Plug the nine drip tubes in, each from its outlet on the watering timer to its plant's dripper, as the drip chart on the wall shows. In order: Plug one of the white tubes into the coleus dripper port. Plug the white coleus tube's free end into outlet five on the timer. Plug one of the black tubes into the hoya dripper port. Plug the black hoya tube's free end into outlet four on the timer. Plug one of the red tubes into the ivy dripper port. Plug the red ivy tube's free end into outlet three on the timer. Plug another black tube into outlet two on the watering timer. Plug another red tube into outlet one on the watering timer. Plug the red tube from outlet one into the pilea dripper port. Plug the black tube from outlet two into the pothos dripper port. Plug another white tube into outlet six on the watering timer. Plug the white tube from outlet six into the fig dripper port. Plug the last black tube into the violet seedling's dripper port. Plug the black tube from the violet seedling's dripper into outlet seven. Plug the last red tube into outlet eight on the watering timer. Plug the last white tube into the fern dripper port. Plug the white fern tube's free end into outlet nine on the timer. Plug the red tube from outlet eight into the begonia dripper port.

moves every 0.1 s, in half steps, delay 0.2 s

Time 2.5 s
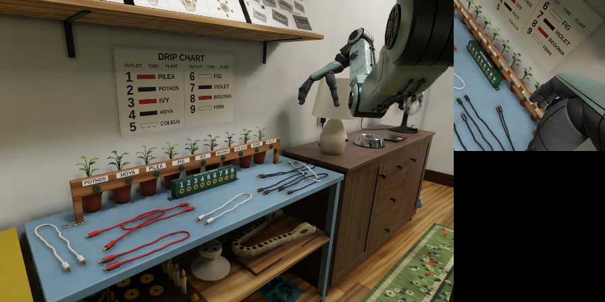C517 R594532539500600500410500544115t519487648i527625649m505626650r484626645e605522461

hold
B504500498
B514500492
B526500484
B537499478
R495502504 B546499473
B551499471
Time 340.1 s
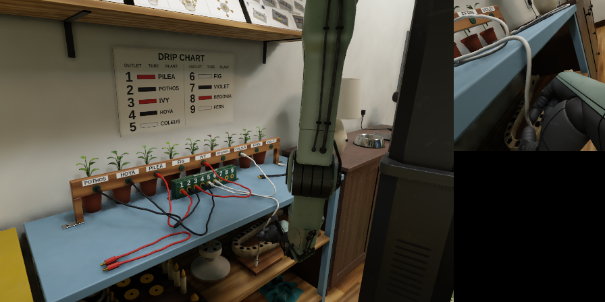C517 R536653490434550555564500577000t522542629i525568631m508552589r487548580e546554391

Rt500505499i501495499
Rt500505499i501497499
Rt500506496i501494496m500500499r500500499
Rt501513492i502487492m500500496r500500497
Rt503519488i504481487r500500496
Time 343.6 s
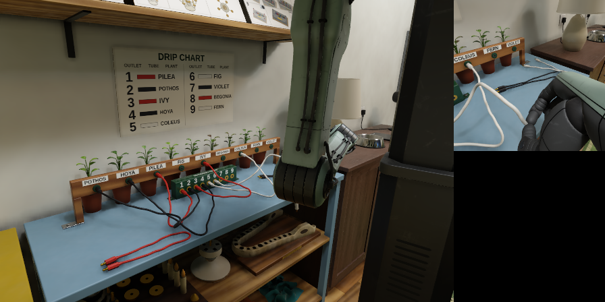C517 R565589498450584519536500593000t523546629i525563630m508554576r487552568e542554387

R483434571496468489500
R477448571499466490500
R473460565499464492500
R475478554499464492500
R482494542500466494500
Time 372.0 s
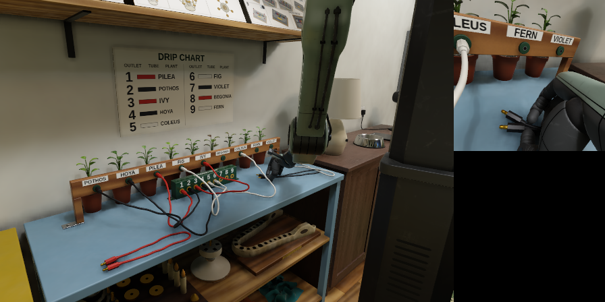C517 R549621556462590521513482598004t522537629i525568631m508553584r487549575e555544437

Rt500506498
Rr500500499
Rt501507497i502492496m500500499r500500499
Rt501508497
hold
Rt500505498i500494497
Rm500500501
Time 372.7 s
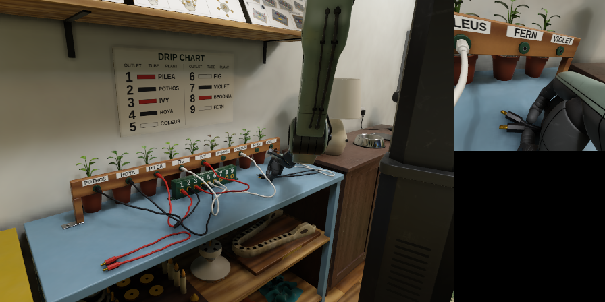C517 R550621556462590521513482598004t522537629i525568631m508553583r487549574e555544437

Rr500500501
Rt501505498
Rt501506498i501493497
hold
Rt501507497i502492496r500500499
Rt501508497m500500499
Ri502491496
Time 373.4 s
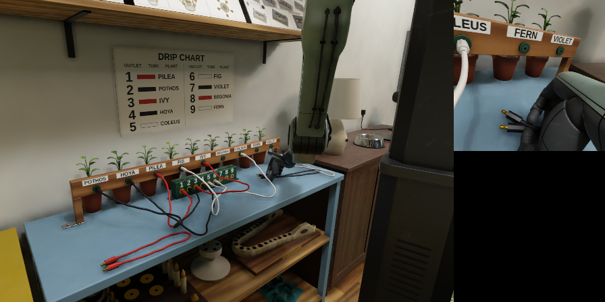C517 R549621556462590521513482598004t522537629i524568631m508553584r487549575e555544437

Rt501505498i501494497
Rt500505498m500500501
Rr500500501
hold
Rm500500501
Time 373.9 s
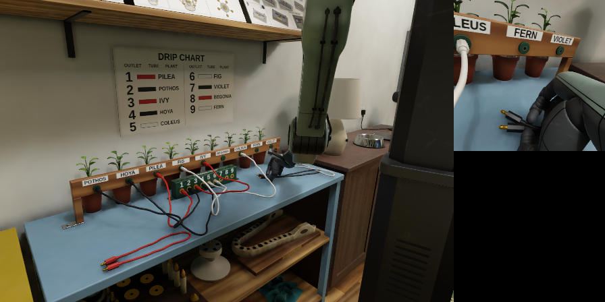C517 R550621556462590521513482598004t522537629i525568631m508553584r487549575e555544437

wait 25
Rt500504499i500496498m500500501r500500501
Rt500502499i499501499m500500503r500500503
Rt500499500i499507499m500500504r500499504
Rt500498500i499508499
Ri499508500m500500502r500500502
Rt500497501i499505500r500500501
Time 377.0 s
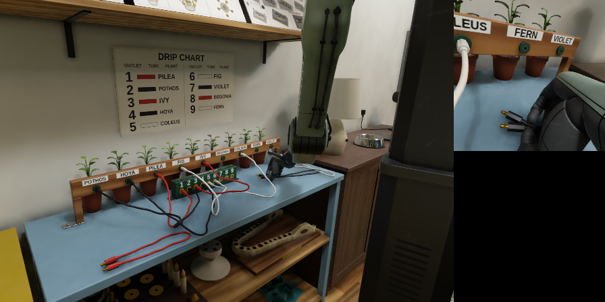C517 R549621556462590521513483598006t522538628i524572630m508552588r487548578e555544437

Ri500501500
hold
hold
R497490499502496499500t500497502
R496476501501492497500
R493474511502486493500t500499500
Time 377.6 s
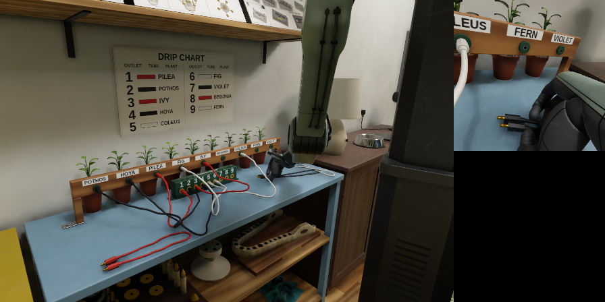C517 R549621556462590521513483598009t522537628i524577630m508552589r487548580e555544437

R490480516505478488500t500501499
R490486516505478488500
R494492513503482491500
R496496506t500501500
hold
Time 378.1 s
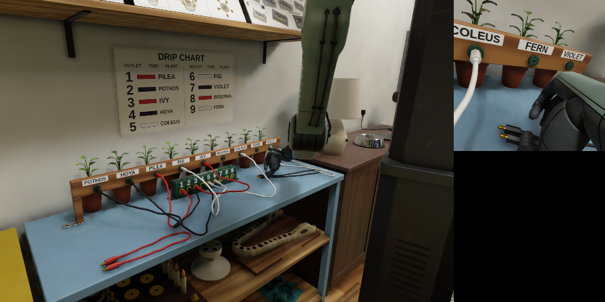C517 R547616559466593518495479598011t522535629i524577630m508552589r487548580e556542441

R499500498500500500500
hold
R498500501
R490506501496500499500
R482512502494500500500
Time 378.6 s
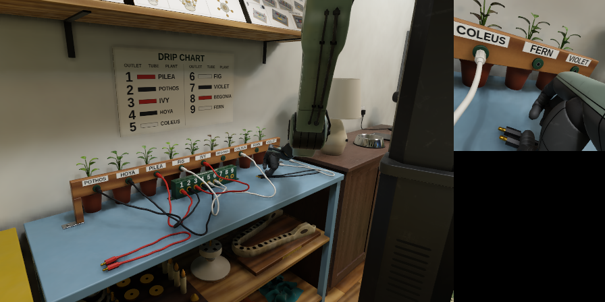C517 R547616560467593517492479597010t522535629i524577630m508552589r487548580e556542442

R484514503496500499500
R492512501
R497508499
hold
hold
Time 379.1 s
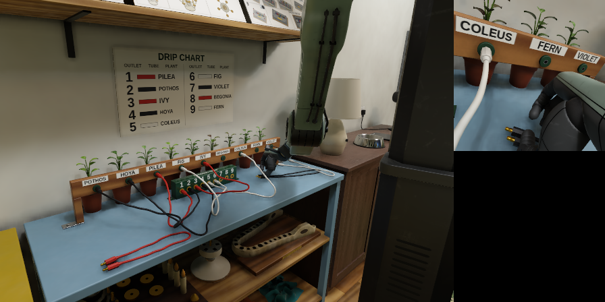C517 R544618560468594514492482598009t523537627i524577630m508552589r487548580e555540444

Rt500497502
R499506496500498500500t499497502
R504506486500496500500
R509506476500494500500
R512506471500492500500t499496502
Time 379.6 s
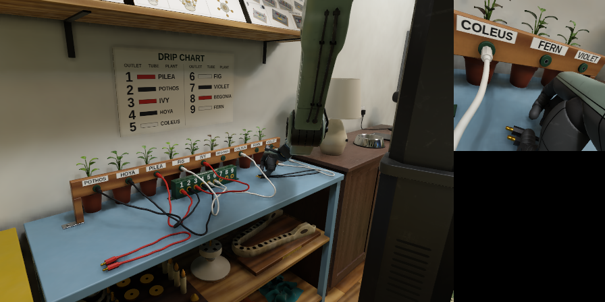C517 R544618560468594514491482598009t523537628i524577630m508552589r487548580e556541443

R511504469500492500500t499496502
R512504471500492500500t499496502
R512502473501492502500t499500500
R512500471500492500500t500502499
R511498475500492500500
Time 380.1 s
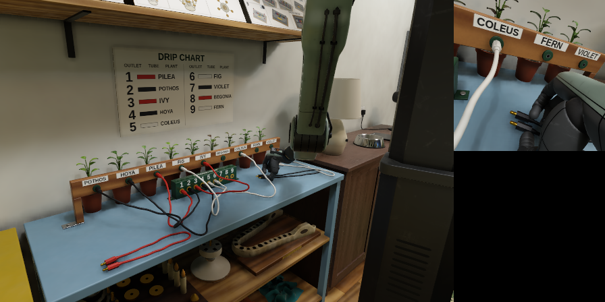C517 R547619553467594512485482597012t522533630i524577630m508552589r487548580e557543438

R506500486
hold
hold
hold
R497488503494502500500
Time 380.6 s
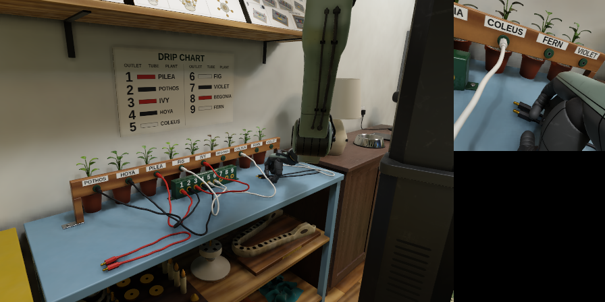C517 R549619547466594510480482596011t522535629i524577630m508552589r487548580e558545435

R495480504485506499500
R494484506478510497500
R490492507472512497500
R490496509470514497500
R492498509470516499500
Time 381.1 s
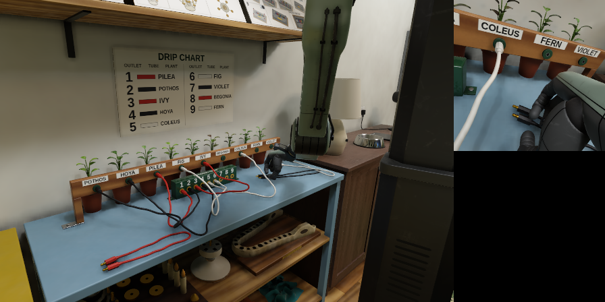C517 R548616548468595500485495599011t522535629i524577630m508552589r487548580e556543439

R492498509470516499500
R490500509470514499500
R492502507473512500500
R493506504477510501500
R497510503485506500500
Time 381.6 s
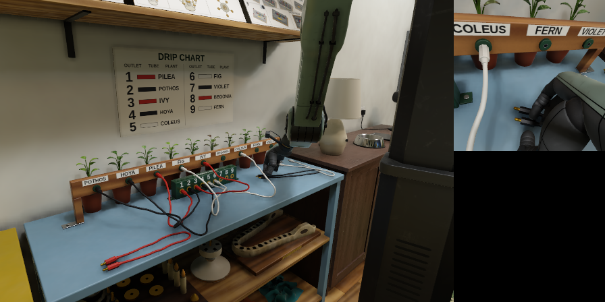C517 R546616549467592480499521598011t522535629i524577630m508552589r487548580e556537449

R500514500
R502514493
R503514482500498500500
R503516476500496500500i499503502
R501516470500494500500
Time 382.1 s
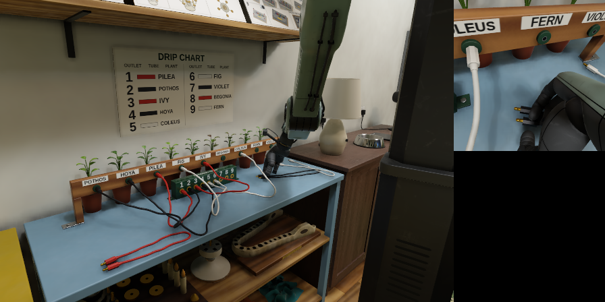C517 R545618549465589472503532595009t522535629i524575629m508552589r487548580e556533455

R503516463498494501500i498504503
R502516460498494501500i498505504
R500516460500494500500i498505504
R500516462500494500500i498506505
R498518473
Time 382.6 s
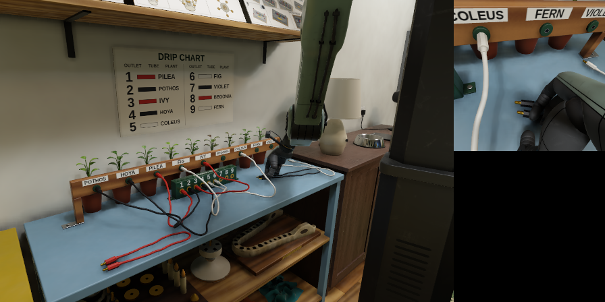C517 R547618543466590473499528596009t522535629i524575629m508552589r487548580e556539446

R497518484
hold
R496520489
Ri499502502
R496518489
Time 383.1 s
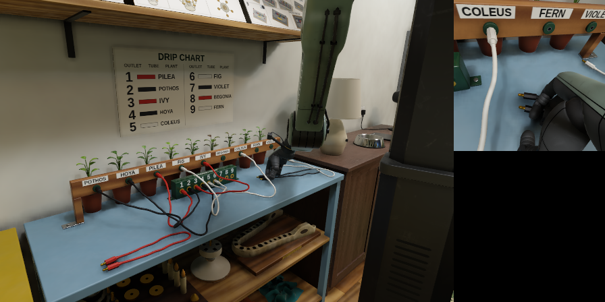C517 R547618540467591475498526597011t522535629i523578631m508552589r487548580e556541443

R498508492i499501502
R499496498
R502490506498502501500i500500501
R507484515507506502500i500499499
R517482522518510503500i500498498
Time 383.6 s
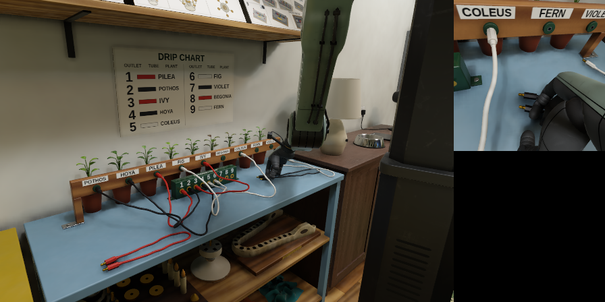C517 R547617540467590473498528596012t522535629i523580633m508552589r487548580e556541443

R523484524524514503500
R523490524526516502500i500499498
R523490526526516502500i500499499
R517492522521512501500
R511494513515508500500
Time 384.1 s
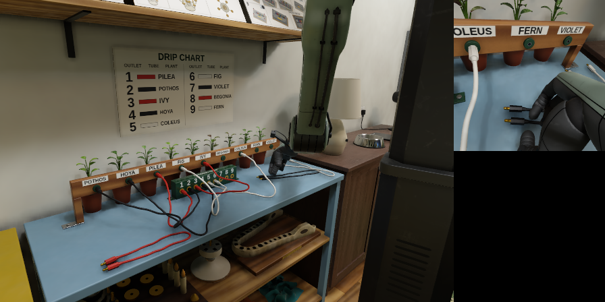C517 R552613547463593495509509599011t522535629i523578631m508552589r487548580e556544437

R506498504
R503500501504502499500
hold
R498500501500500500500
R498502501500498500500
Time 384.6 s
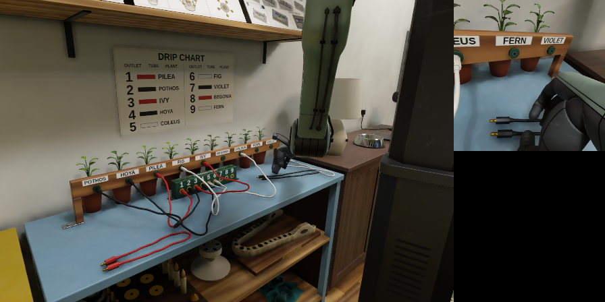C517 R554612550463593506514500599010t522535629i523577631m508552589r487548580e556545434

R494508500504492501500
R490514501511488503500
R486522502514484504500
R486526502513482502500
R489528504509486503500
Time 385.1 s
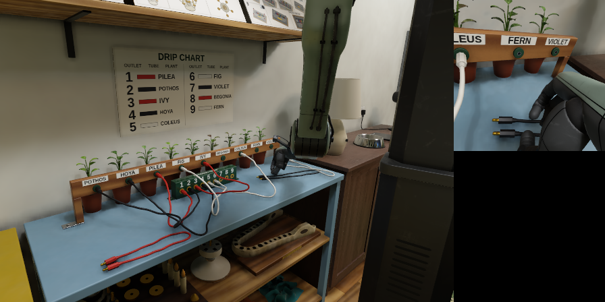C517 R553614551461592508507494600010t522535629i523577631m508552589r487548580e557545435

R490528501507492502500
R494524500504496501500
R495522497
hold
Ri500501500
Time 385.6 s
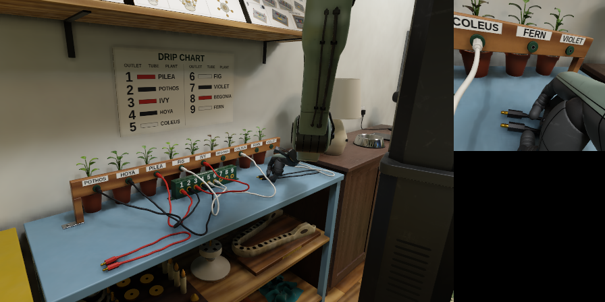C517 R550621552459591510497488599010t522535629i523577631m508552589r487548580e558543439

R499506498
Rt500499501
Rt499498501
Rt499500501i500498500
Rt499504501i500495500
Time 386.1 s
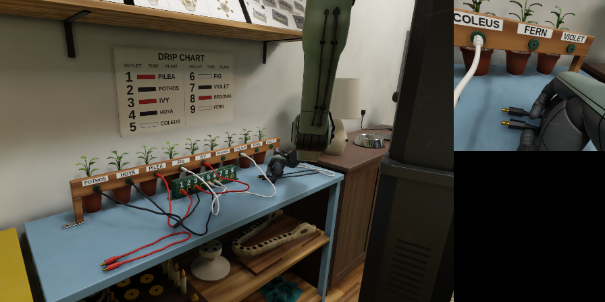C517 R550622551459591511498487599010t523536628i523578630m508552589r487548580e558543439

hold
Ri500495500
Ri501495500
Ri501495500
Rt500501500i501495500
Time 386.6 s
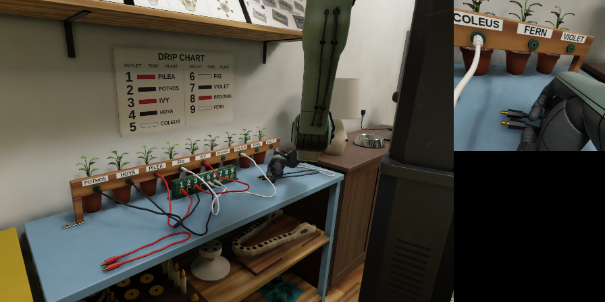C517 R550622552459591511498487599004t523540628i524573630m508552589r487548580e558543439

Rt499503500i500495500
Rt499504500i500495500
Rt499500500i500495500
Rt500504498i501496498r500500499
Rt501512494i502489493m500500497r500500497
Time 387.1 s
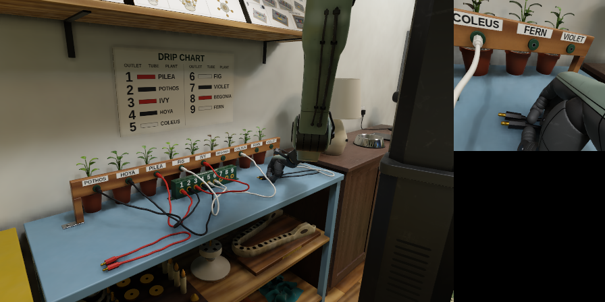C517 R550622552459591511498487599000t522542629i524567631m508552589r487548580e558543439

Rt503519490i504483489m500499496r500500496
Rt503519490
Rm500500496r500500496
Ri503484490m500500496
Rt502518491m500500496r500500497
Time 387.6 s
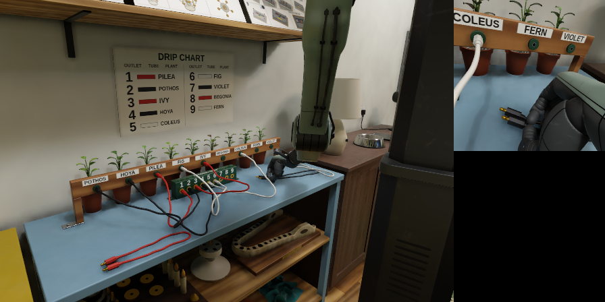C517 R550622552459591511498487599000t523544628i525565630m508552586r487548576e558543439

Rm500500496r500501497
Rt502518490i503483489m500500496r500501497
hold
R497500499i503482489m500501497r500501497
R497486499
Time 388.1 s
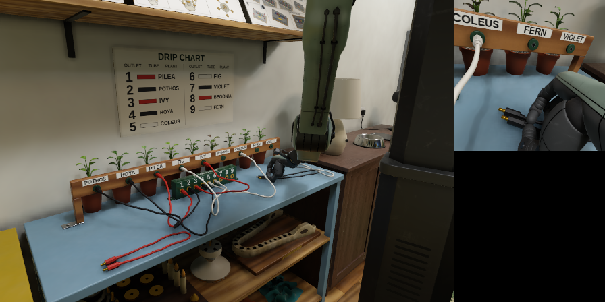C517 R550622552459591511498487599000t523545628i525565631m508552579r487549571e558543439

R502476493498498501500m500501498
R511474482496492501500t502514493i503486492m500501498r500501498
R520482470494486500500t501511495i502489494m500501498
R526490464493482498500r499502499
R528502462494482500500t502513493i503487492
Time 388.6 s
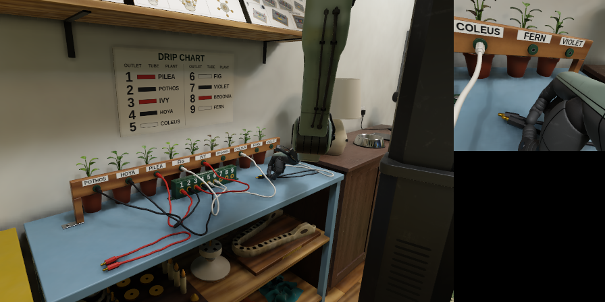C517 R551617548459591507493489599000t523545629i525564631m508554576r487551568e559544436

R523514467494486500500t502515492i503485491
R514522479494490500500t502517490i504483489m500500501
R508524491t502514492i503486491
R503522497t501510495i502490494m500501500
hold
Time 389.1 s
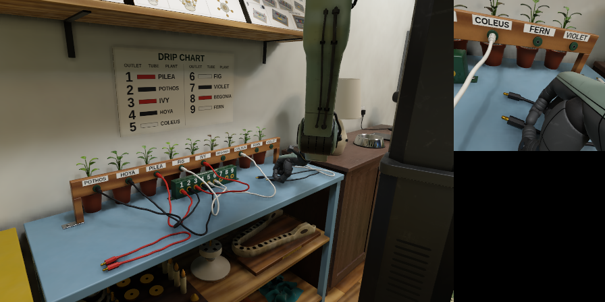C517 R557619540459591498481494598000t522545629i525564632m508554575r486552567e562543436

R499506498t501511495i502489494
Rt501513493i502487492m500499500
Rt502515492i503486491
Rt501514493i502487492m500499501r500499501
Rt501506496i498494495m500499505r501498504
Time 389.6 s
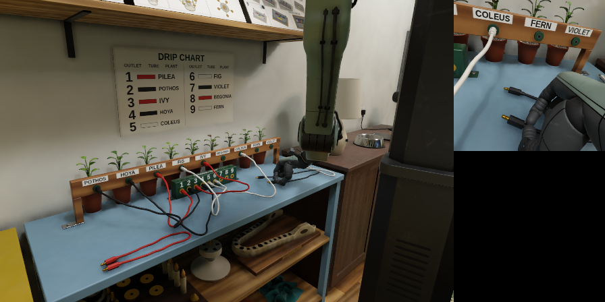C517 R557622540459591497481495598000t523545629i527564632m508554575r486552567e563542438

Rt501495500i498506498m500499507r501497509
Rt501491500i498513499m500498510r501497511
Rt501490500i498514500m500498507
Rt500490501i499509501m500498505
Rt500492501i500502500m499501504r500500502
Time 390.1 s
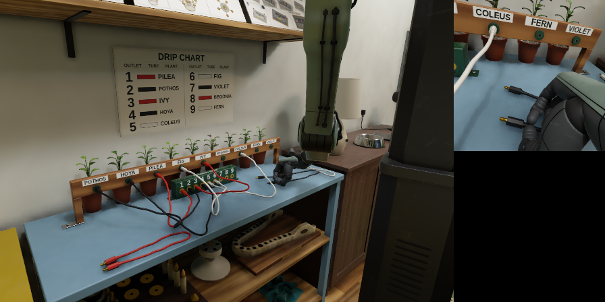C517 R557622540459591497481495598000t523543628i524569630m508552582r487549575e563542438

hold
Rt499496501
Rt499498500
hold
hold
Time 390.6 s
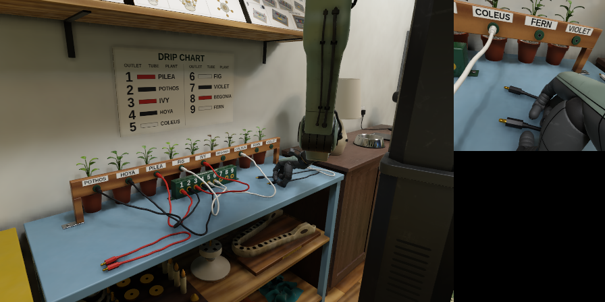C517 R557622540459591497481495598012t523533627i524577630m508552589r487548580e563542438

R500494500t499500500
R500488500
R501488502t499502501
Rt500502501
R500500500500498500500t500502501
hold
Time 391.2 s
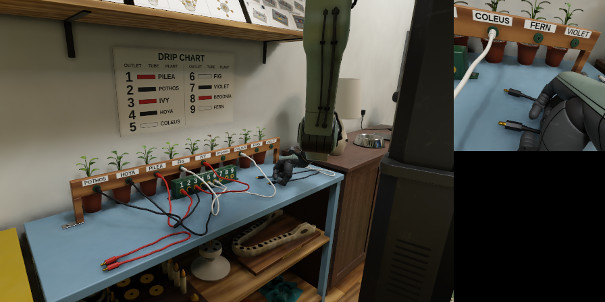C517 R557620540459591497481495598012t522534628i524577630m508552589r487548580e563543437

hold
R500470500
R499440503500502500500
R497420509500504500500
R493410517498506501500
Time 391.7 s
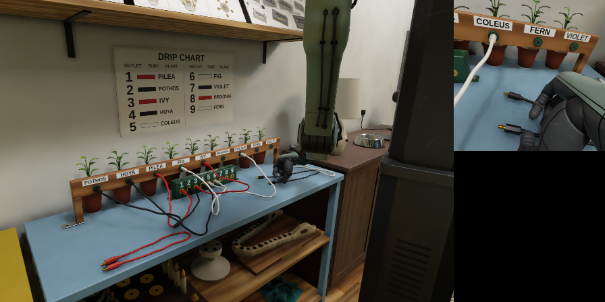C517 R557614540459591497481495598011t522535629i524577630m508552589r487548580e562544435

R492404521496508499500
R492402521496508499500
R494404521498508501500
R494408521498506501500
R495428516498504501500
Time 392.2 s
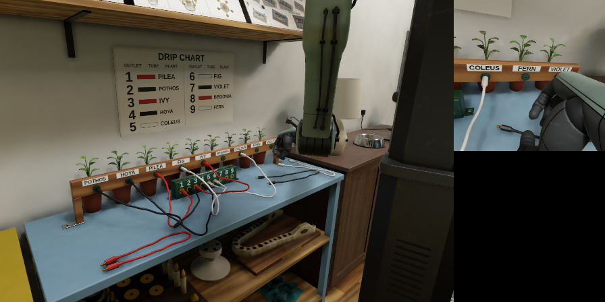C517 R556588546460592498488497599010t522535629i524577630m508552589r487548580e560544435

R497452511498504501500
R498478507
R499494503
hold
hold
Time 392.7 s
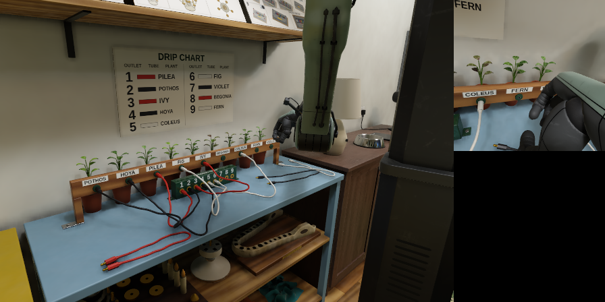C517 R555576548459591498491498600010t522535629i524577630m508552589r487548580e560542439

hold
R500508500e500508500
R500524500e500524500
R500538500e499538498
R500548500e499542498
R500550500e499542498
R499546498e499542498
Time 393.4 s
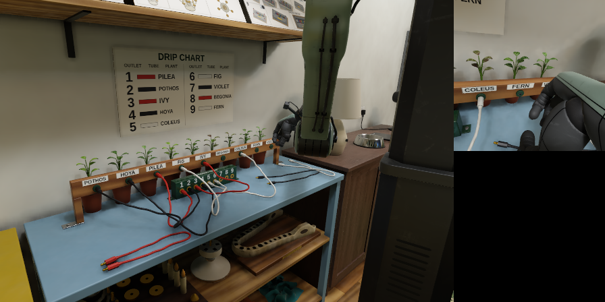C517 R555583548459591498491498600010t522535629i524577630m508552589r487548580e560550439

R499540498e499542498
R500538500e500540500
R500538500e500540500
R500532500e500540500
R500518500e501530502
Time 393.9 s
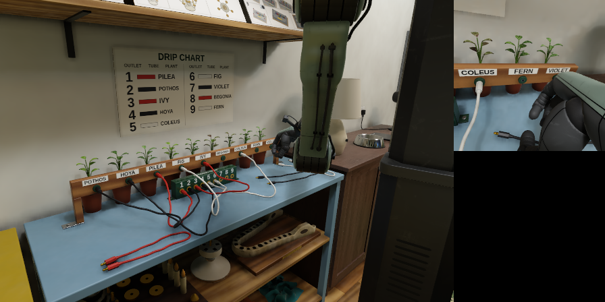C517 R555595548459591498491498600010t522535629i524577630m508552589r487548580e560561438

hold
hold
hold
hold
R499506503
